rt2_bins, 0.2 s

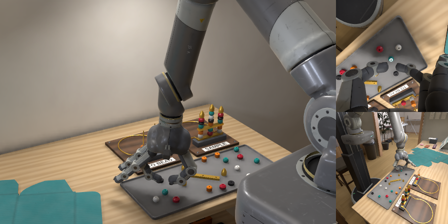R 557 -31 43, 4 3 -100, 73 68 5, 17, tips 0 -21 158, 30 122 160, 0 19 160, -30 122 159. Camera -307 724 782, 68 -60 -42, -65 -76 3

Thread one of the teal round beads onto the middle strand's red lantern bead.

0 126 129 125 128 128 129 227 128 128 128 128 128 128 128 128 128 128 129 127
